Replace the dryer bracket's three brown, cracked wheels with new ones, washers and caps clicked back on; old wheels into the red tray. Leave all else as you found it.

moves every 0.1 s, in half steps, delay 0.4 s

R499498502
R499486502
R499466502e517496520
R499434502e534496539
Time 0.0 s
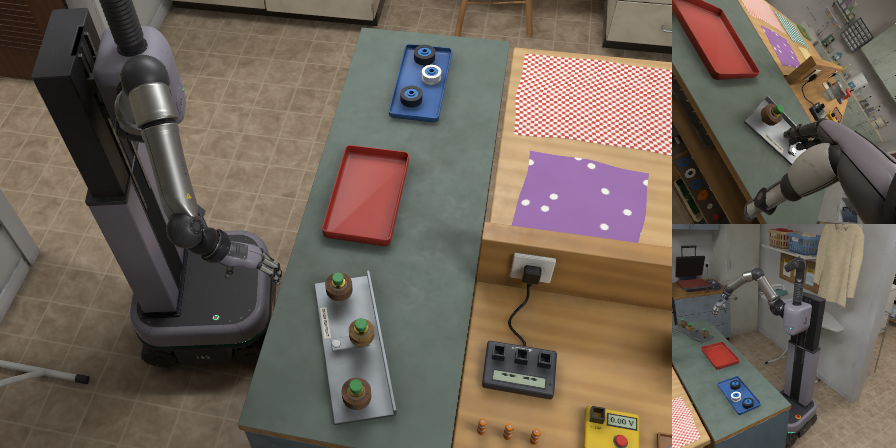C553 R435833468500600500600500502081t513490603i518589604m503590605r489590602e392750524

R499404502e551498554
R501382502e542498554
R503370505
R501370504e515494534
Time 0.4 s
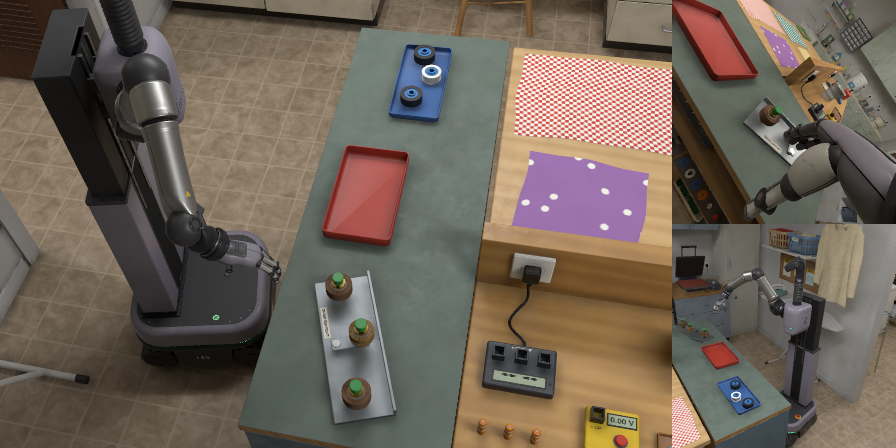C553 R435831467500600500600500502081t513490603i518589604m503590605r489590602e393750525

R499376502e510496522
R499394502e507498512
R499420502
R499450504
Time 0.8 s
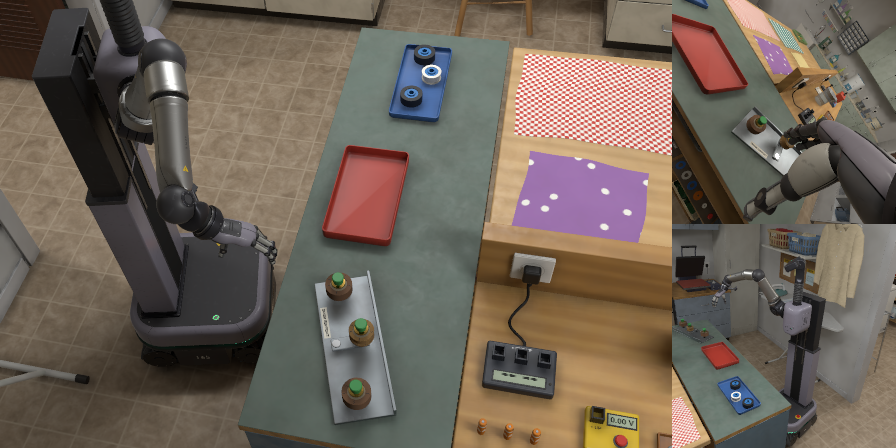C553 R435811468500600500600500502081t513490603i518589604m503590605r489590602e399749534

R499474504
hold
hold
hold
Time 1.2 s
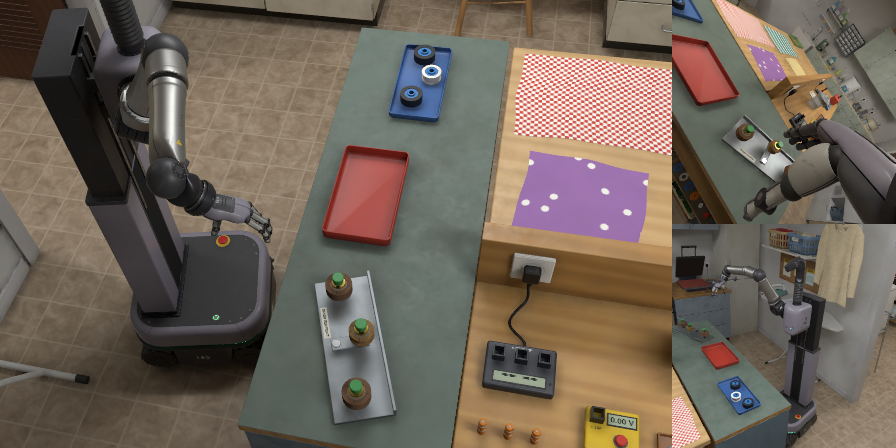C553 R435795468500600500600500502081t513490603i518589604m503590605r489590602e400748537

hold
R499498502
hold
R499498504
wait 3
B500499500
B502492500
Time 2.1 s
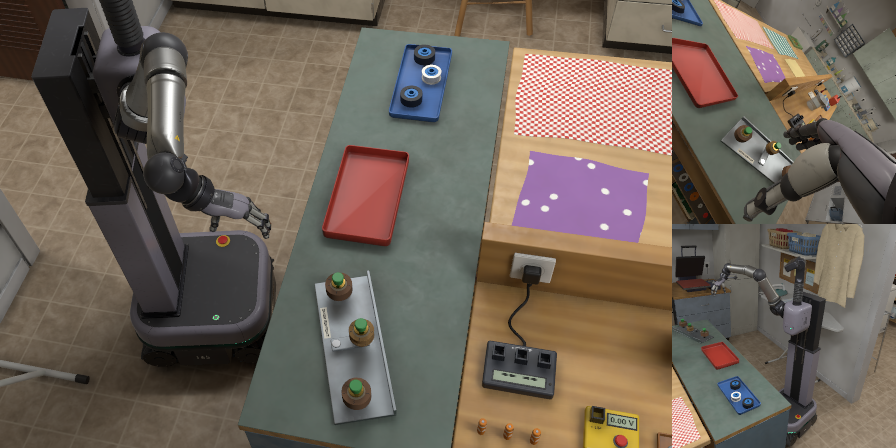C553 R435793468500600500600500502081t513490603i518589604m503590605r489590602e400748537

B504480499
B507466498
R503504490 B510454497
B512444496
B513438496
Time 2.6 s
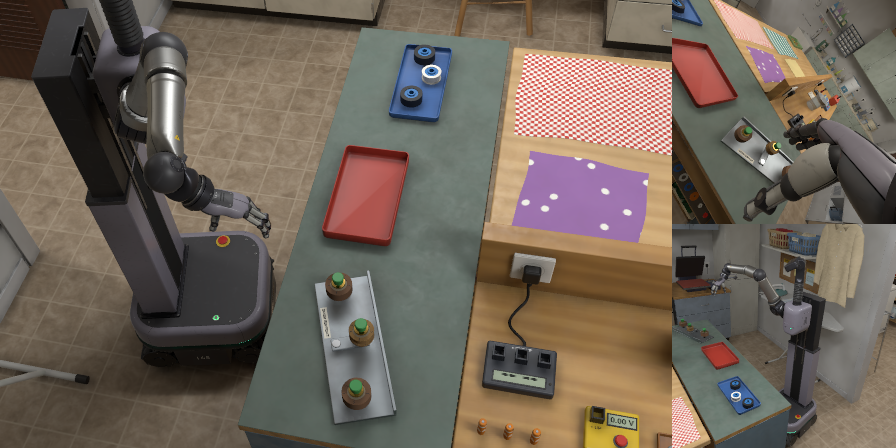C553 R435792468500600500600500502081t513490603i518589604m503590605r489590602e400748536

B514436496
B514437496
B513442496
B511449497
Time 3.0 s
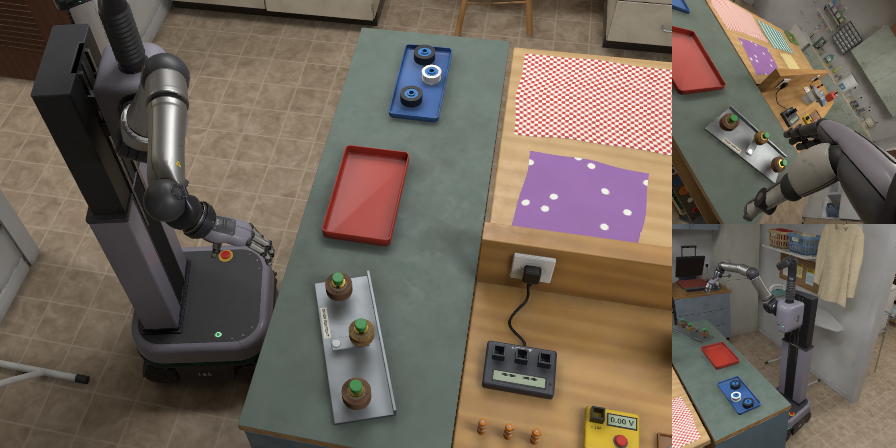C553 R438793449500600500600500501081t513490603i518589604m503590605r489590602e404748518

B508459498
B506472499
B503486499
hold
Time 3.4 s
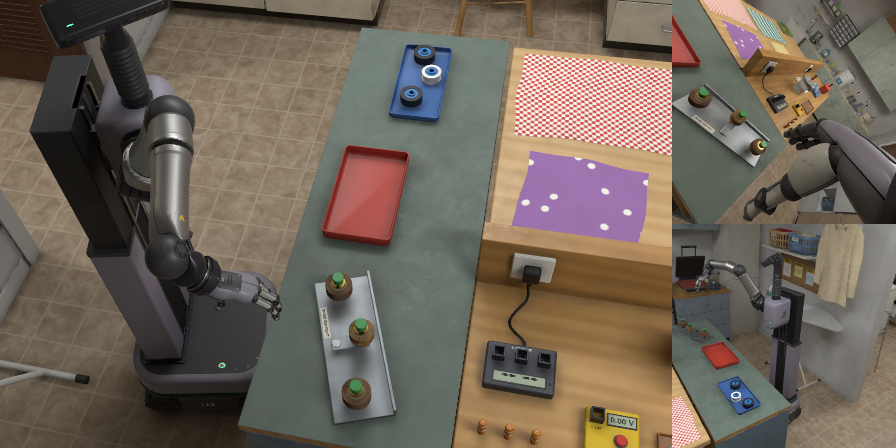C553 R442793425500600500600500500081t513490603i518589604m503590605r489590602e409748492

hold
hold
hold
hold
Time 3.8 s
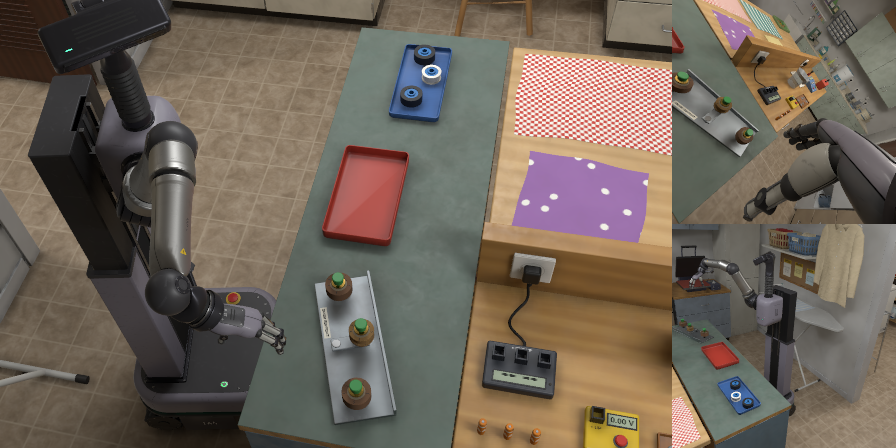C553 R445793408500600500600500500081t513490603i518589604m503590605r489590602e411748480

hold
hold
hold
hold
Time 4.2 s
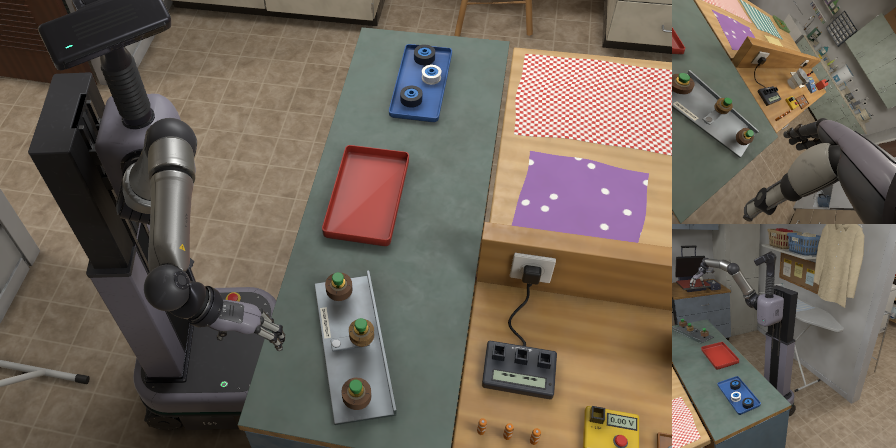C553 R444792409500600500600500500081t513490603i518589604m503590605r489590602e411748479

Ri501500500r500489501
Rm501500500r500467495
Ri502500500m502500500r501449473
Rr502457459
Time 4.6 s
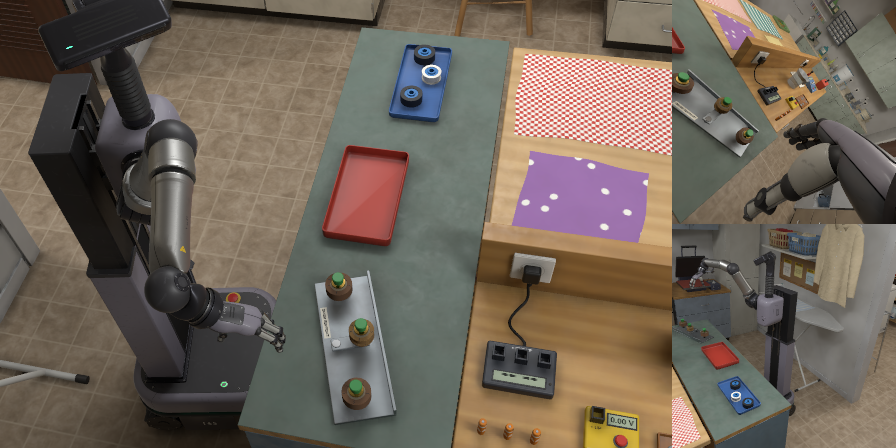C553 R445793409500600500600500500081t513490603i518589604m503590605r489590602e411748479

Rr502479460
hold
Rr500500492
Rr500500498
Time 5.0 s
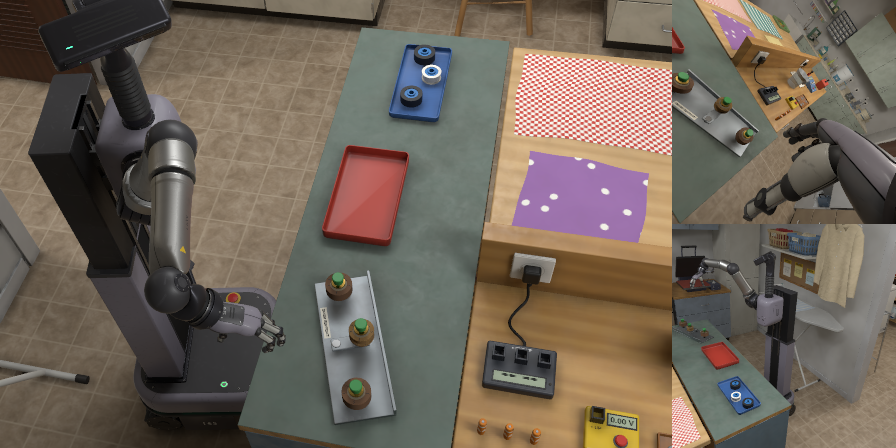C553 R445793409500600500600500500081t513490603i519589604m504590605r490555596e411748479

R502500501r500500499
R506506500498498499500
R518514497496498499500
R533524493492496498500e503504490
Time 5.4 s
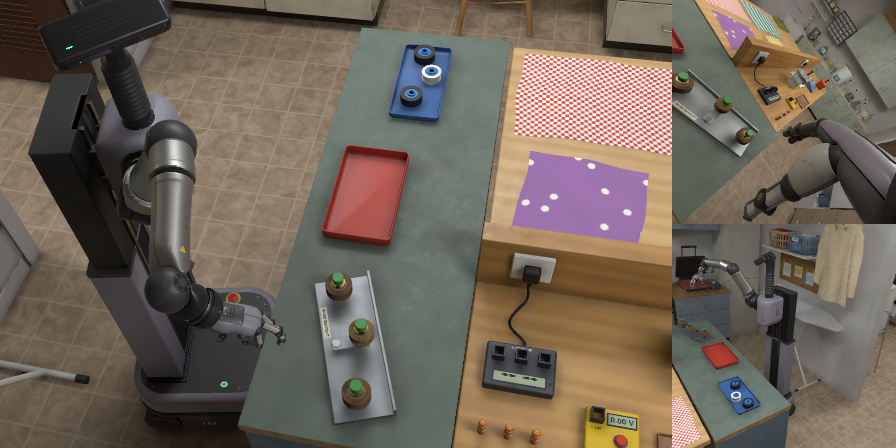C553 R445793409500600500600500500081t513489603i520589604m505590605r491534556e411748479

R549534489489494495500e501506488
R564544488485492494500e501506484
R577552487482490491500e503510482
R593558490478490489500e506510479
R607564496475490486500e506512479
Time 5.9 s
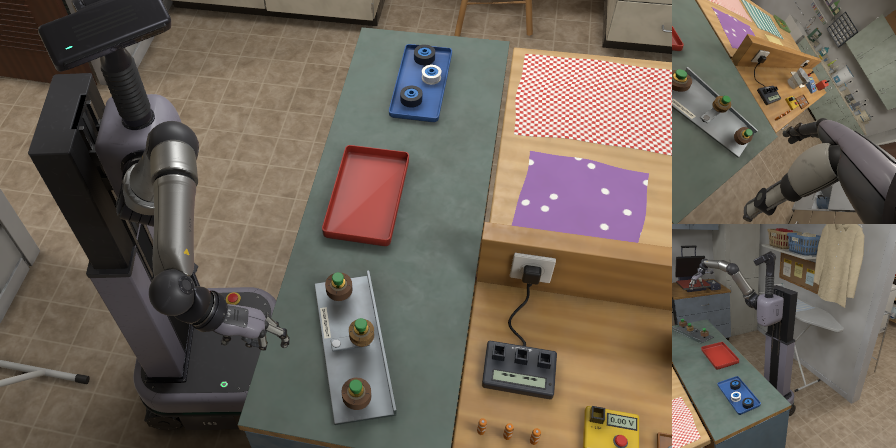C553 R447795408500600498600500501081t513489603i520589604m505590605r492534556e412749479

R618566503473490486500e507514477
R627566514472490483500e507516475
R634560525470492481500e508518473
R641552539469494478500e508518473
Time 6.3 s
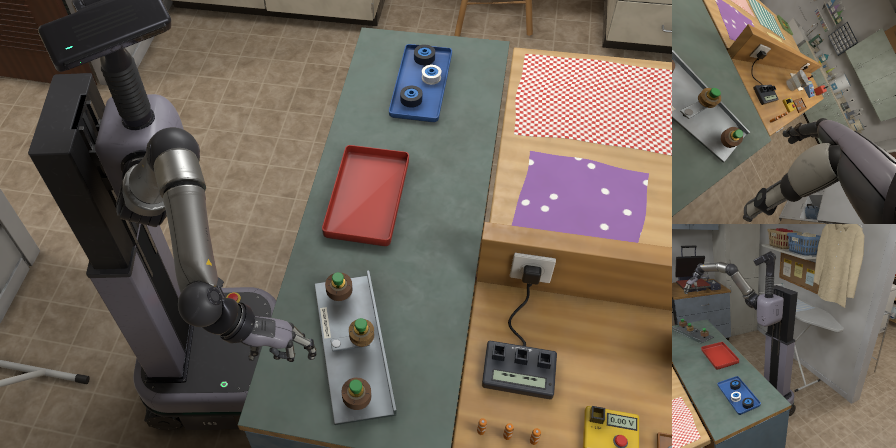C553 R459803405505599489600496506081t513489603i520589604m505590605r492534556e413750476

R641542552469498476500e506518473
R637528565469500476500e504518472
R632512576471504477500e504520472
R621494585473508478500
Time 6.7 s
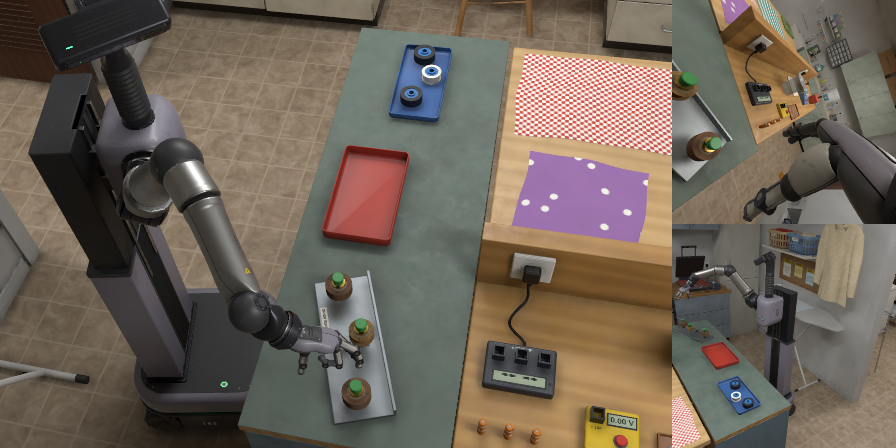C553 R477813405513596477599490512081t513489603i520589604m505590605r492534556e414753472

R607476592475514478500
R589462595479518479500e497520466
R567454591484520483500e493526454
R543458575497522489500e490538441
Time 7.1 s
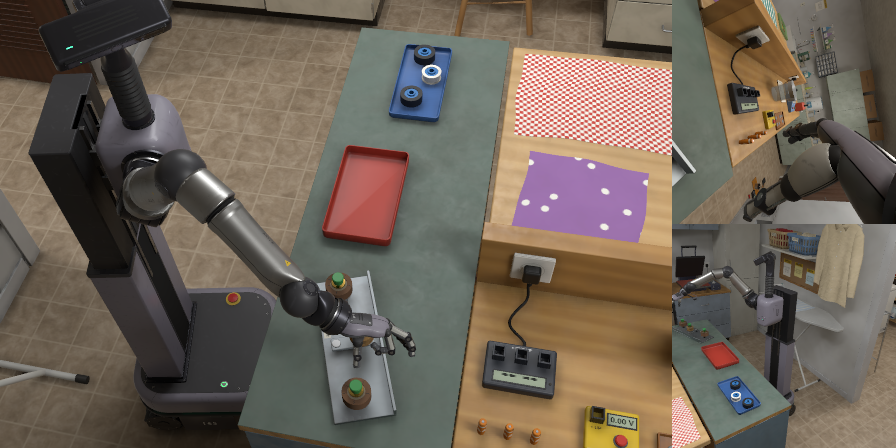C553 R503820414526588460596479516081t513489603i520589604m505590605r492534556e416756468

R519474547510524495500e491552431
R499490518522524502500e488566421
R479500492531524507500e482574418
R462500472536522513500e476580420
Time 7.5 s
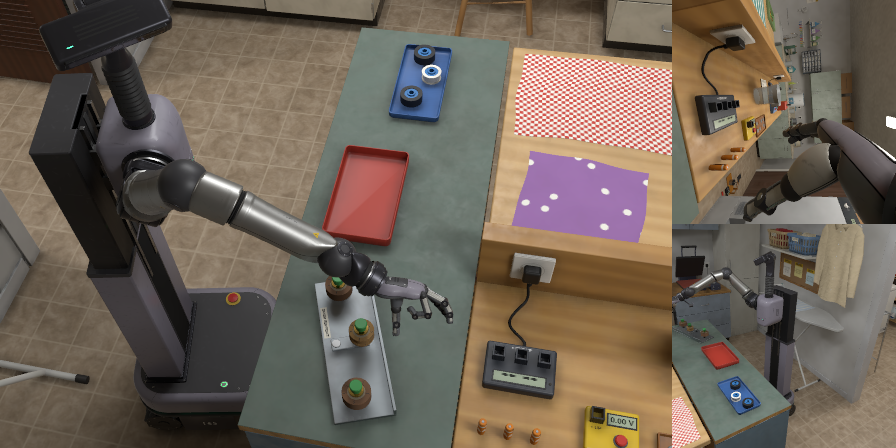C553 R519815429531579446595470511081t513489603i520589604m505590605r492534556e416759464

R447500460539520516500e468580426
R435498452541518516500e463580433
R428496448541514516500e459574442
R421496443539512516500e458568450
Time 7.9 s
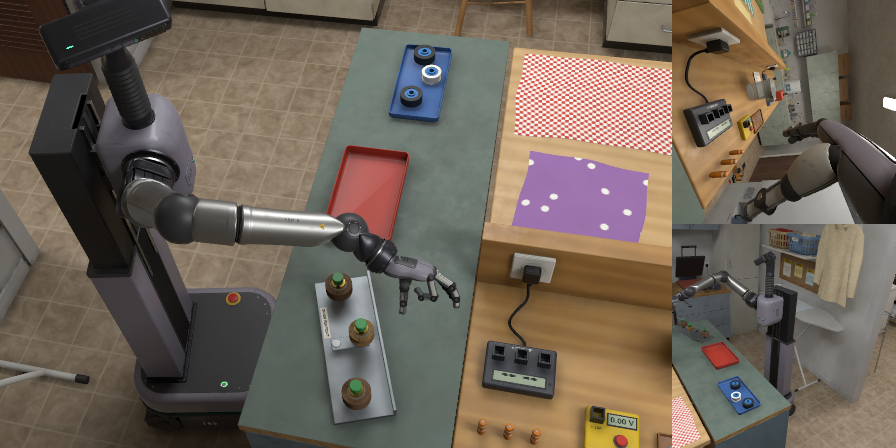C553 R521813434525582448595469498081t513489603i520589604m505590605r492534556e414768452

R418496445535508515500e458562458
R418496447531504513500e456554466
R420496452528502510500e460548472
R427496458527500508500e465542477
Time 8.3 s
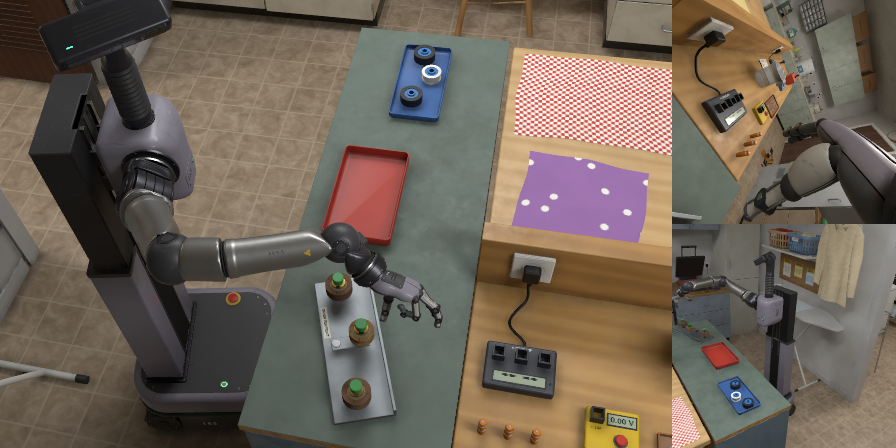C553 R511813427512594468596481479081t513489603i520589604m505590605r492534556e409781441

R435498464523500507500e470536483
R446498472517500505500
R458498479513500504500
R472498488
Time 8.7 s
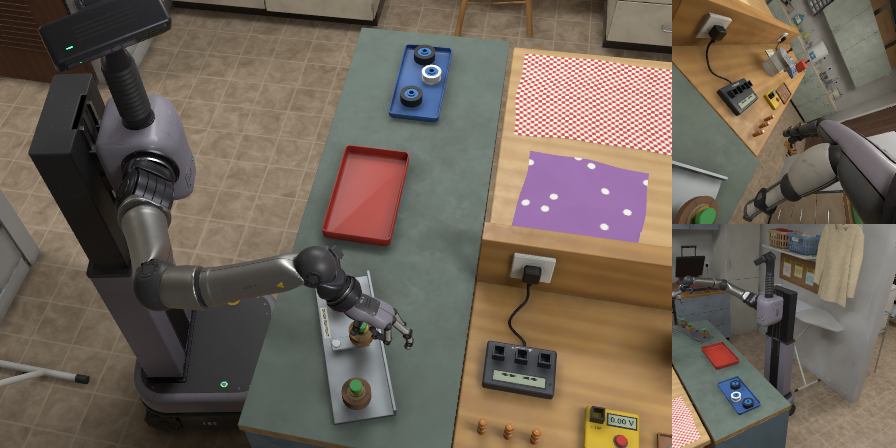C553 R498813418504599487596493473081t513489603i520589604m505590605r492534556e401790434

hold
hold
R499498502
hold
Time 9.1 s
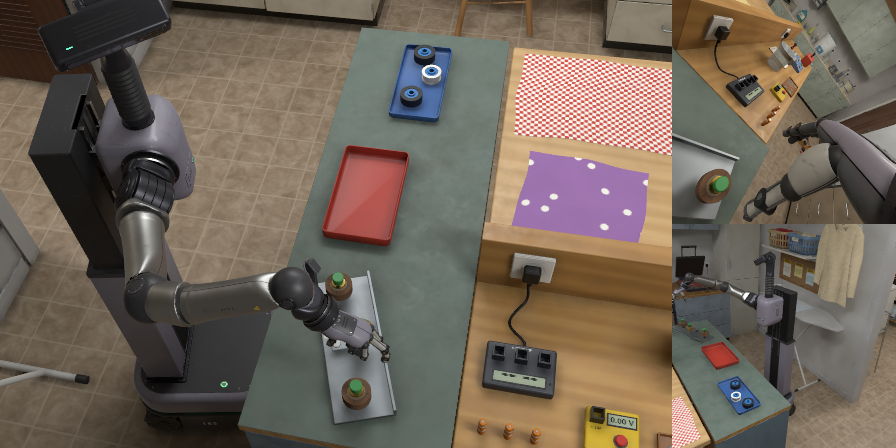C553 R488813413501600498596499473081t513489603i520589604m505590605r492534556e396796432

hold
R499514502t500507501i500490501m500493500
R499534504t500512501i500485501m500488500
R499570504t500513501i500487500m500488500
R499600504t500512500i500489500m500488500
R499618504t500512500i500488500m500488500
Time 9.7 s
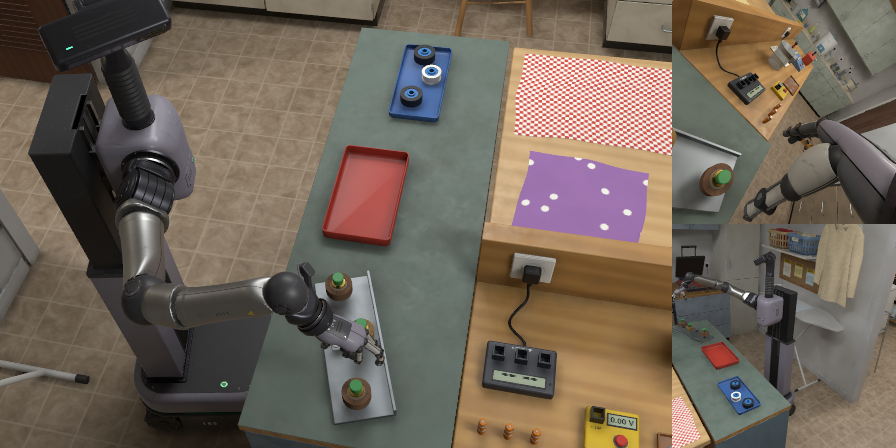C553 R486813412500600500596500473081t513489603i520589604m505590605r492534556e396796432

R499616504t500513500i500493500m500488500
R499594504t500505500i500495500m500495500
R497568503t500504500i500497500m500495500
R499538502t500499500i500499500m500499500
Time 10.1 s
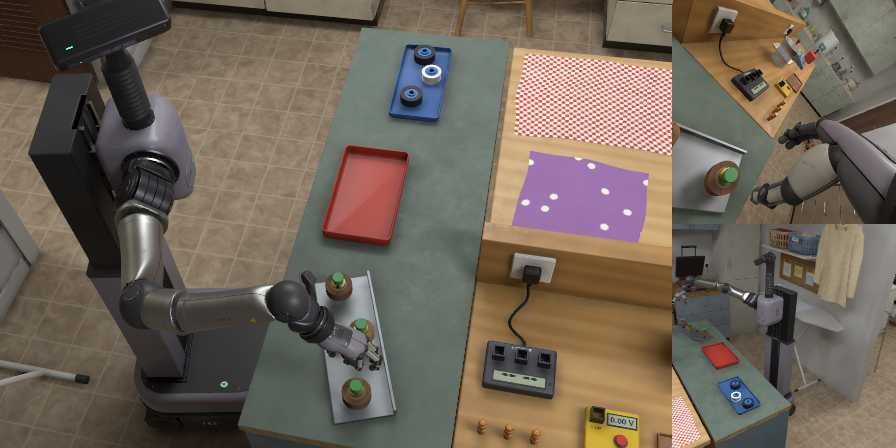C553 R486820412500600500596500473062t513502605i520574605m505578605r492534556e393800431

R499518502t500506499i500497499m500496499r500500499
Rt500502500i500499500m500498500r500499500
Rt500506499i500497499m500497499r500500499
Rt500499500i500501500m500501500r500500501
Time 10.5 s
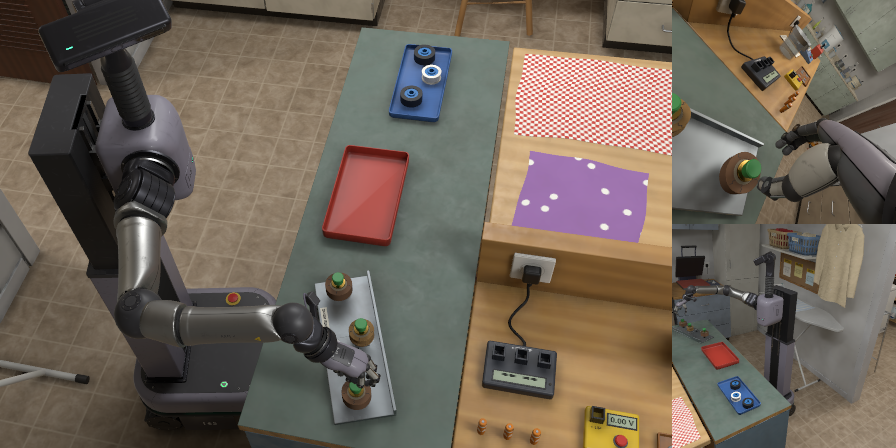C553 R486839413500600500596500473039t513513605i520564605m505566605r492534556e390805430

Rt500499500i500501500m500500501
R499506504m500501501
R498520506
R496534507
R496544505
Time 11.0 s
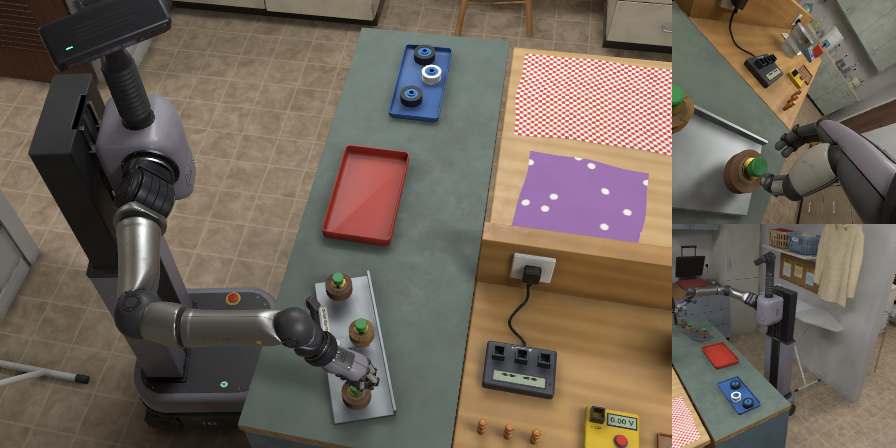C553 R486842413500600500596500473033t513517604i520562605m505563605r492534555e390805430

R499542504
R499532502
R499520502
hold
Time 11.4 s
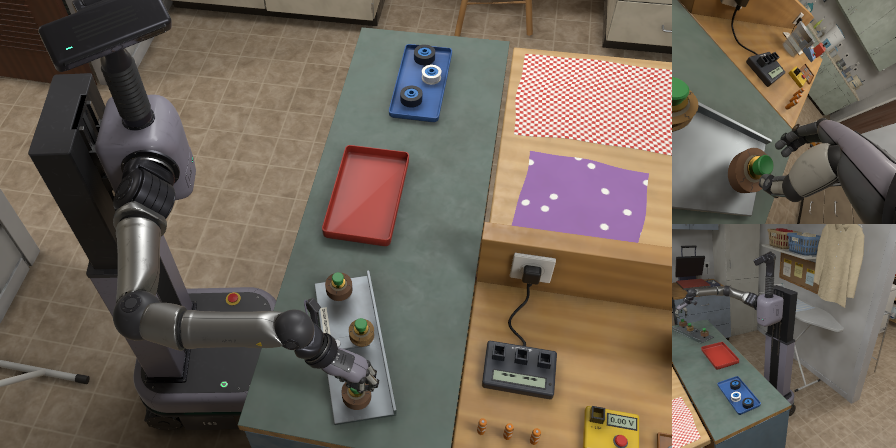C553 R486845413500600500596500473034t513516604i520563605m505563606r492534556e390806430

hold
hold
Rt500508500i500492500m500491499
Rt500502500i500497500m500498499
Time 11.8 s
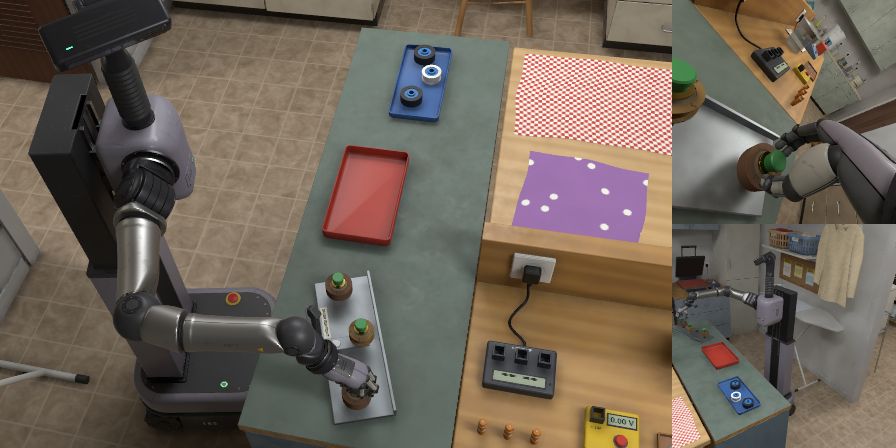C553 R486851413500600500596500473034t513516604i520563605m505563606r492534556e389807429

Rt500508499i500497500m500496499r500500498
Rt500504500i500496500m500495500r500500499
Rt500503500m500496500
Rt500502500i500496500m500496500r500500501
Ri500499500m500499500
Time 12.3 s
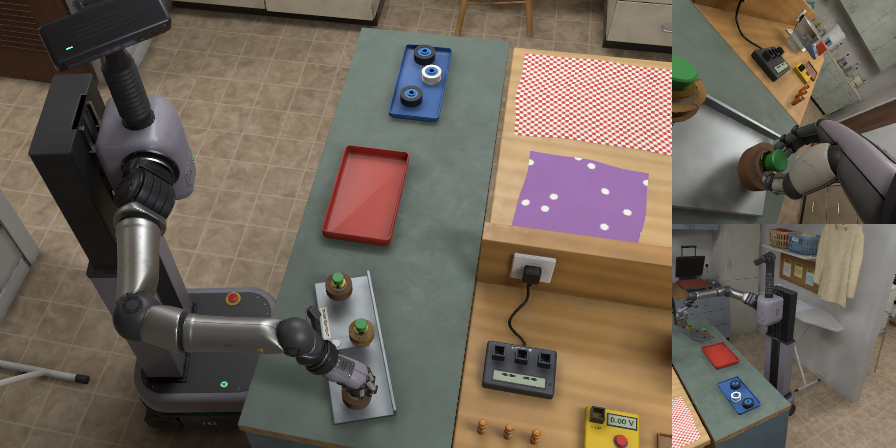C553 R486851413500600500596500473026t513520604i520558605m505558605r492534556e389807429

Rt501510498i499496499m500496499r500500499
Rt502517495i499492498m500492497r500500497
Rt502519493i499491497m500491496
Rt501519493i499489497m499490496r500500498
Rr500500498
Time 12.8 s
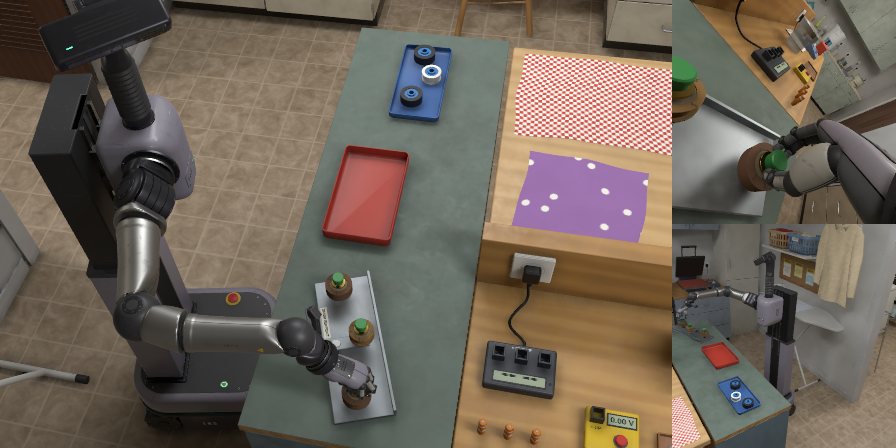C553 R486851413500600500596500473020t513523604i520556605m505555605r492534556e389807429

Rr500500498
Rr500500498
hold
Ri498491497r500500498
Rt501517494i498492497m501492497
Rr500501498
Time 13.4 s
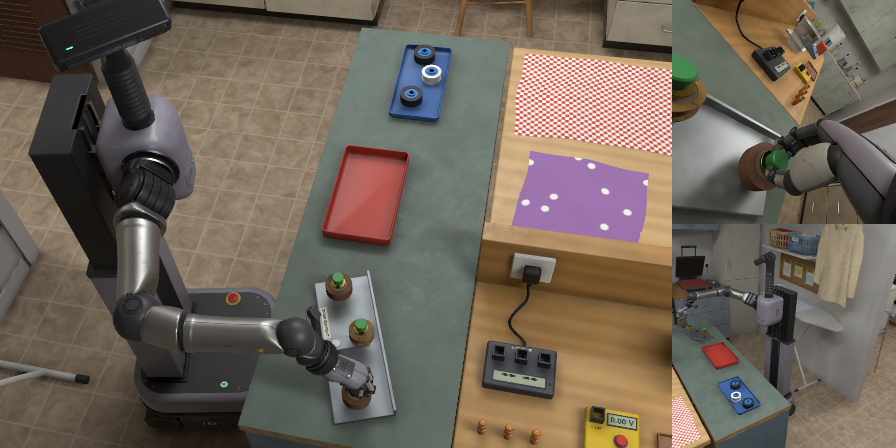C553 R486851413500600500596500473015t513526604i520554605m504553604r492534551e389807429

Rt501516494
R499494502m499492497r500501499
Ri499492498r500501499
hold
Rt501518494i499491498m500492497r500501499
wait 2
R499492502t501516494i498492497m500493497
R499488504t501515495
R499486504i499493498m500494498
R499484504
